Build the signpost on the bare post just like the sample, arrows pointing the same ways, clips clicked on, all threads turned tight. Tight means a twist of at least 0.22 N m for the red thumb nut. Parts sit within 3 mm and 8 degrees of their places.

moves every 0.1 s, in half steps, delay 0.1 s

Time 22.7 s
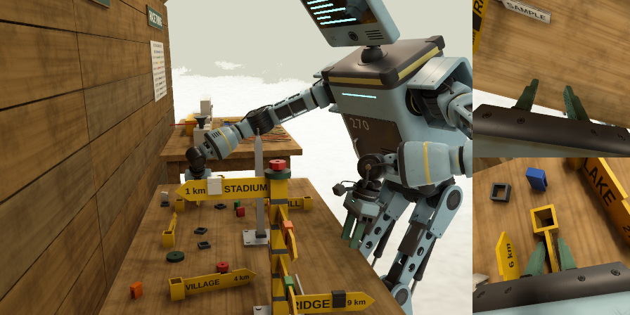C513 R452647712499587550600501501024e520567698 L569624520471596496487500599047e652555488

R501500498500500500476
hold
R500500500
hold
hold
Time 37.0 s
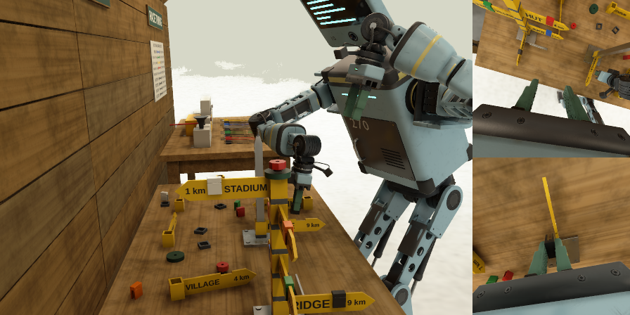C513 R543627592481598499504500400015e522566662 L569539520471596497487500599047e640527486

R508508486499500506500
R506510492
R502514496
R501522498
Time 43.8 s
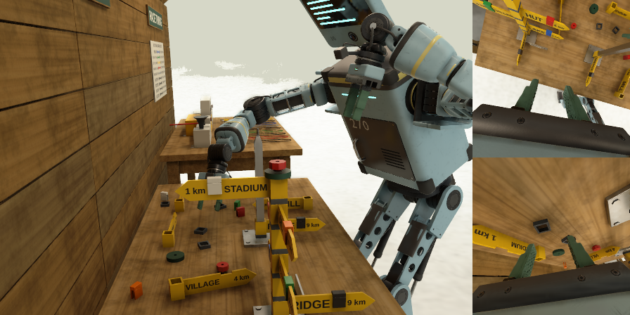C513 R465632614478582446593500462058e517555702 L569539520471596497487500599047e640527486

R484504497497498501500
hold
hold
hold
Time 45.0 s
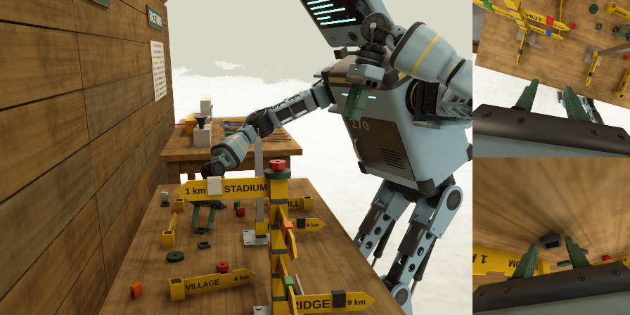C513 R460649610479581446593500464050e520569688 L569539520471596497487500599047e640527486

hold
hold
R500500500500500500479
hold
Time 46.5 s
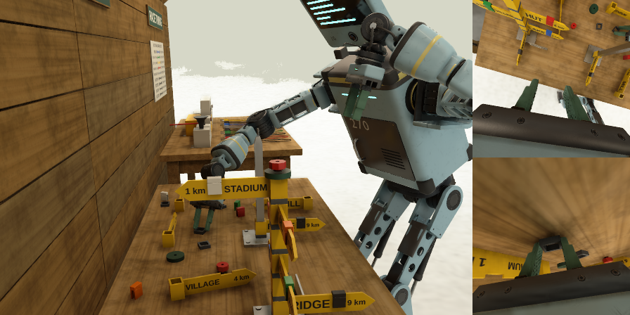C513 R460649610479581445593500464035e520569688 L569539520471596497487500599047e640527486

R508420510502498501500e482438544
R518404513503494499500e486434551
R531388510503492499500e488430554
R541378506503490499500e494428552
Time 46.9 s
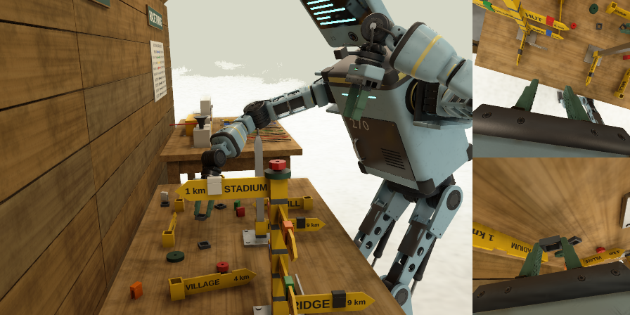C513 R463631612480582446594501466035e517554700 L569539520471596497487500599047e640527486

R551380499505488498500e498436543
R554378492505486498500e500438533
R558382485503486497500e498442519
R558382478503484499500e499446511
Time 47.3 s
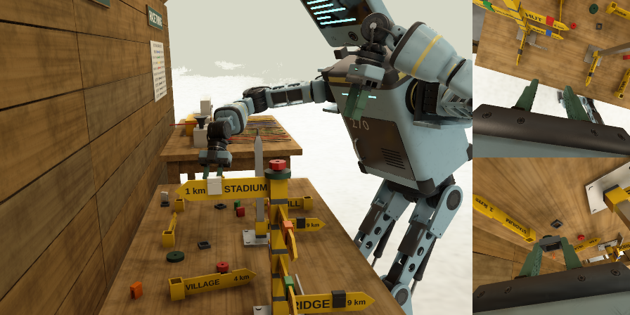C513 R473605611485583446597501474035e516540707 L569539520471596497487500599047e640527486

R557386476503482499500e499450502
R555382470501482498500e498450495
R555386466500482500500e497454488
R554386463498482499500e497454479
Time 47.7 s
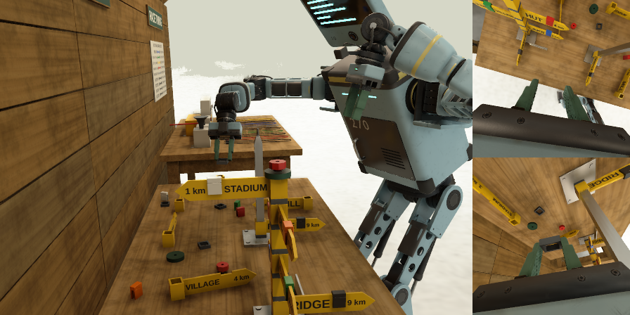C513 R485580605492584446599500486035e516530706 L569539520471596497487500599047e639528486

R556386460496480500500e498452475
R562394456496480500500e499456473
R574416455496484500500e499460469
R583440459496488500500
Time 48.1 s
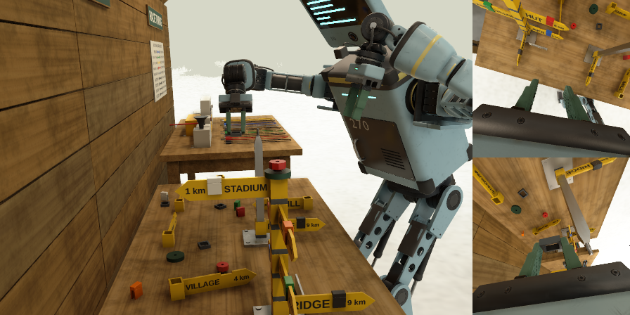C513 R496558597498582443600501498035e516522702 L569539520471596497487500599047e640527486

R572470472
R553496485
R528504493
hold
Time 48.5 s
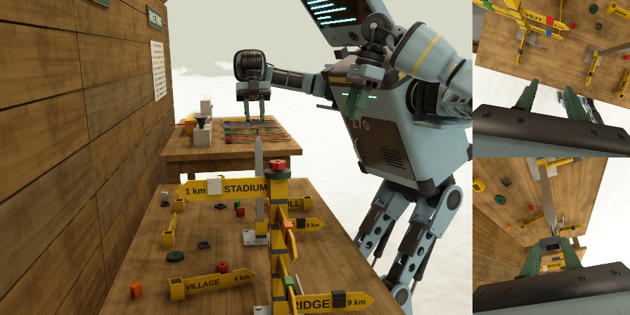C513 R512551590501581442600501503035e516517698 L569539520471596497487500599047e640527486

R500500500
R500500500
R500502500
R498514495499498497500
R497528492
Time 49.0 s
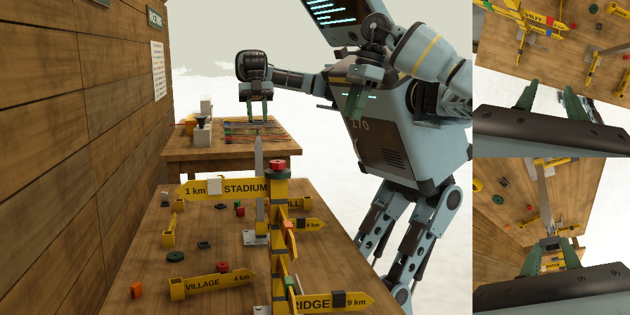C513 R512551590502581441600501504035e515518698 L569539520471596497487500599047e640527486

R496542494499500497500
R499552497
R500558500e497522505
R500562500e497524505
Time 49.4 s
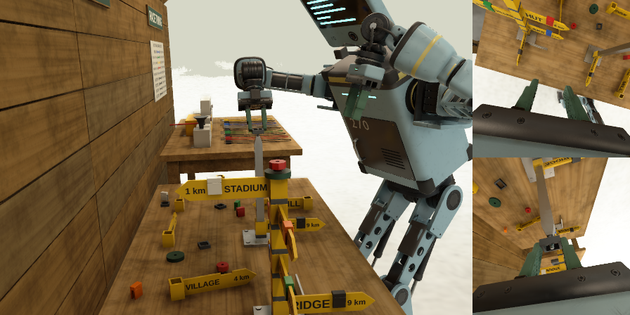C513 R512559589503581441600499504035e515522698 L569539520471596497487500599047e640527486

R498568499e497532503
R500584500e497538503
R498596499e497542501
R498608499e498550499
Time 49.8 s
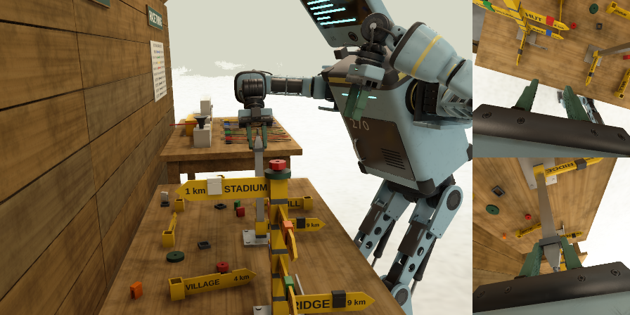C513 R512577589503581441600499504035e514531698 L569539520471596497487500599047e640527486

R498616499e499556493
R498618499498500499500e501556494
R498616499e502556490
R498612499e504556486
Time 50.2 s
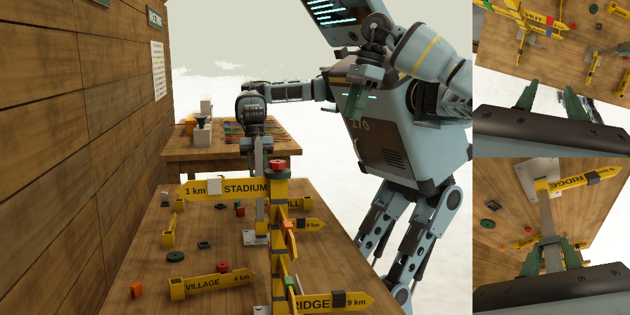C513 R512602589504580441600499504035e514543696 L569539520471596497487500599047e640527486

R498604499e505552485
R498590499
R497568501
R497550501
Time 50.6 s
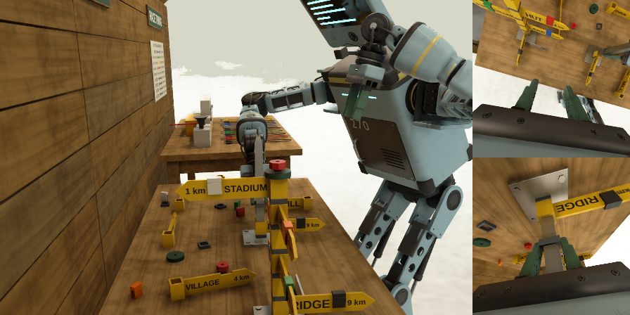C513 R512621589503581441600499505035e515551694 L569539520471596497487500599047e640527486

R497538501
R498530499
R498520499
R498508499
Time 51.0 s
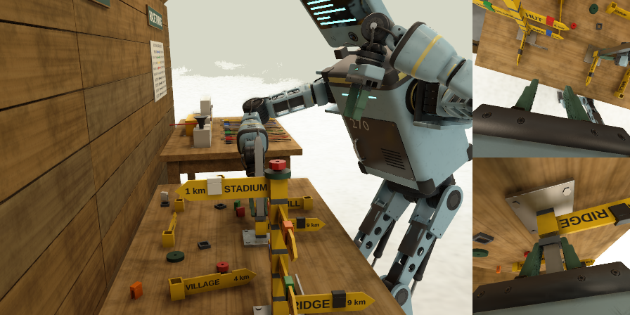C513 R512631589503581441600499505035e516557692 L569539520471596497487500599047e639527486

hold
R497500501
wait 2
R497502501
R497506501500500500512
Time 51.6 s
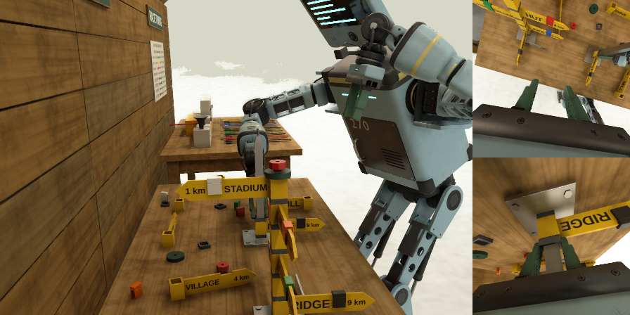C513 R512632589504580441600499505035e516557692 L569539520471596497487500599047e640527486

hold
hold
R501498498
R502496501
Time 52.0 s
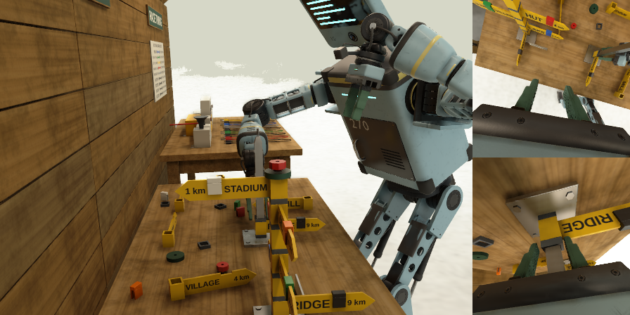C513 R512633589503580441600499505047e516558692 L569539520471596497487500599047e639527486

R500480513
R498462528500502500500
R493450543502508501500e499464546
R490446559503518499500
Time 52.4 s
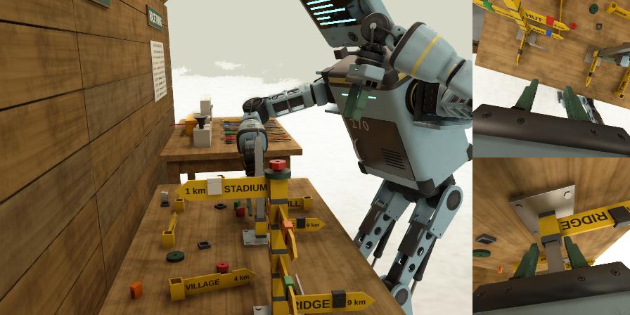C513 R512627593503580441600499503047e516553698 L569539520471596497487500599047e640527486

R480458586505540498500
R468476613507560499500
R459492627507572499500
R456506629506576496500
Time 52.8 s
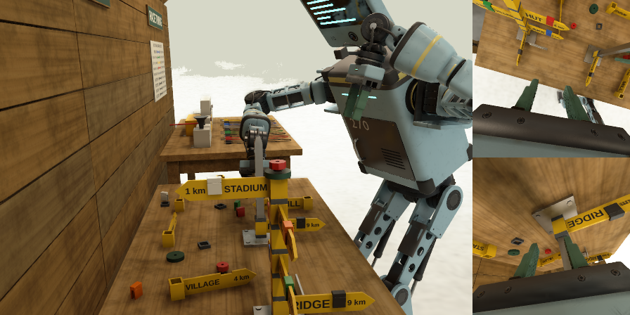C513 R507619613484583446595499470047e522550718 L569539520471596497487500599047e640527486

R456514629507580494500e541500574
R459518628507580494500e538496561
R461520627507582494500e534498551
R462520626506582492500e531498543
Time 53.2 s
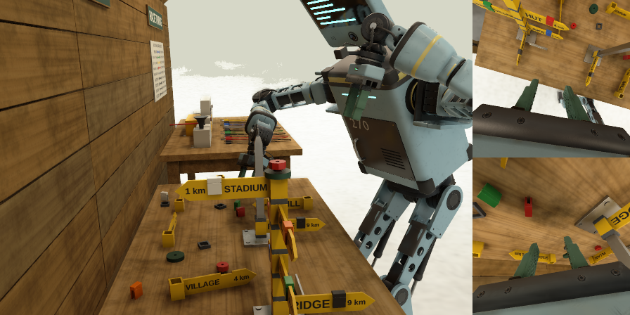C513 R498622642461586468562499422047e531550733 L569539520471596497487500599047e640527486

R464520622504582491500e526494534
R466518623502584490497e524494529
R471518621502582492500e521492525
R472518619500582491500
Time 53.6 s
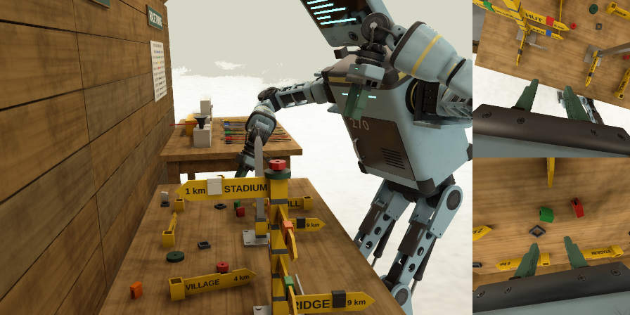C513 R491626665455589493513499401044e535549738 L569539520471596497487500599047e640527486

R473514617498582490500
R474514618498582490500
R475512621497582492500
R475510623495580491500
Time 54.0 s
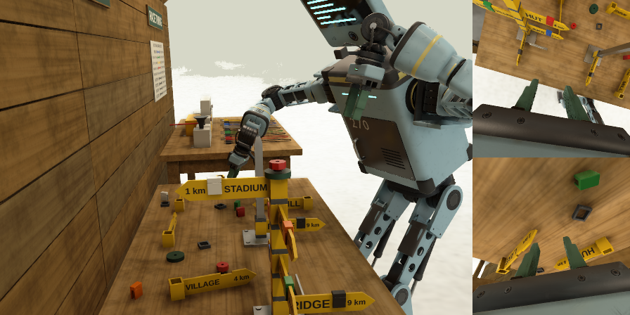C513 R485629695467592520447499415044e540547744 L569539520471596497487500599047e640527486

R473510626494576493500
R474508624494570495500
R473506622495560497500
R474506609496546498500e504490506
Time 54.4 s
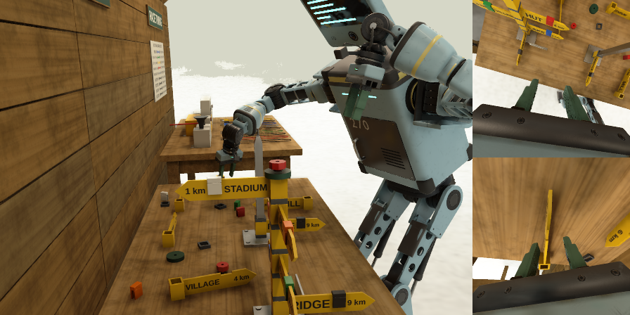C513 R480631719484594529412500452044e543546747 L569539520471596497487500599047e640527486

R480504586498530499500
R486502555498518499500
R495502526
hold
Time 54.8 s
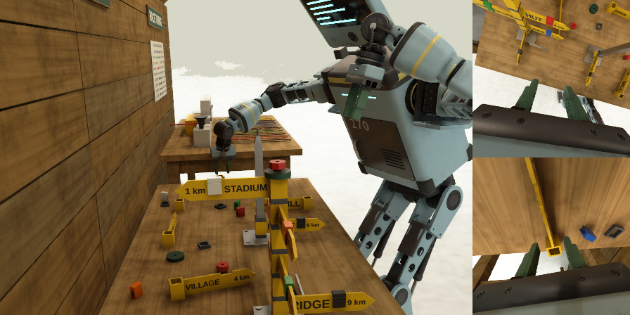C513 R476632738493595530403500477044e544545747 L569539520471596497487500599047e640527486

R500500500
hold
R500502500500500500490
R498520504
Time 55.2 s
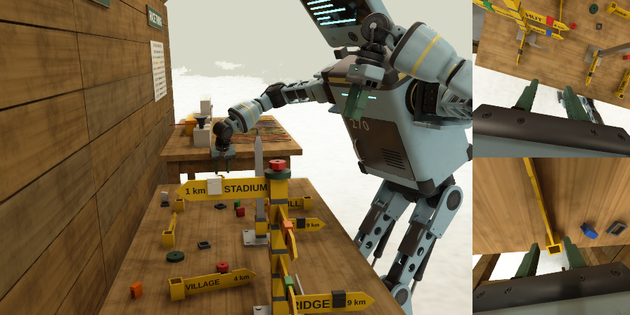C513 R476632739493595530403500476035e544545747 L569539520471596497487500599047e639527486

R498540508500498500490
R498552510
R498552510
R499546506
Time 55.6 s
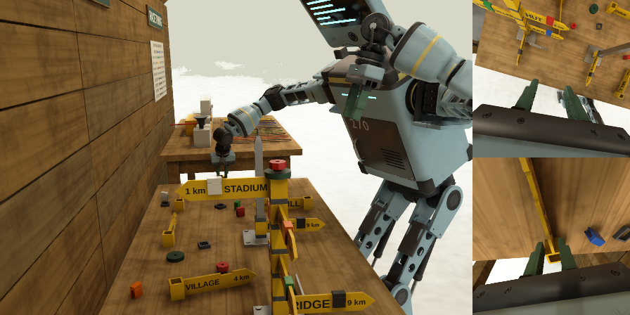C513 R476642741492595530403500475025e541549745 L569539520471596497487500599047e640527486

R500534504
R499520502
R499508502
hold
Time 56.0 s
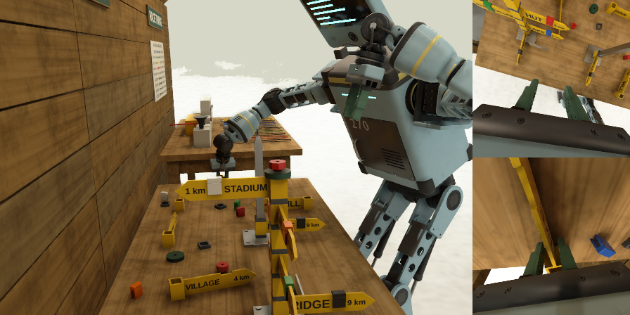C513 R475647741492595530403500475025e540551743 L569539520471596497487500599047e639527486

R500502500
R500500500500500500475
R500500500
hold
hold
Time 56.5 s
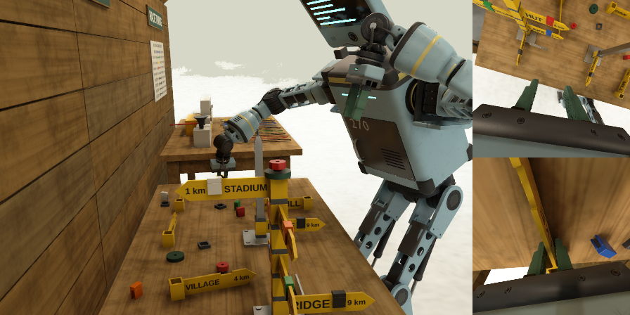C513 R475647741492595530403500475006e540551743 L569539520471596497487500599047e639527486

hold
hold
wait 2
R501476498
R502450492500496500500
